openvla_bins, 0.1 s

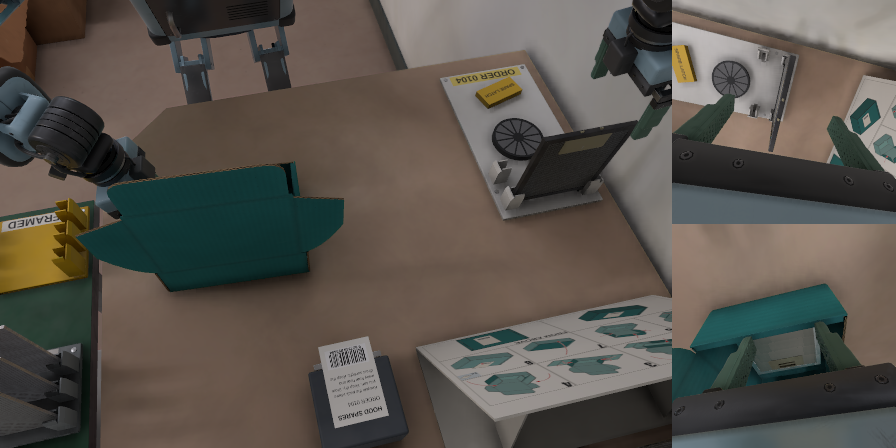R -295 -27 827, 27 44 85, -16 -86 49, 70. L 413 -181 722, 15 45 88, 22 85 -48, 110. Base. Camera 799, 0 -50 -87

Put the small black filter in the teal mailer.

128 128 128 128 128 128 163 123 134 137 126 118 134 162 128 128 128
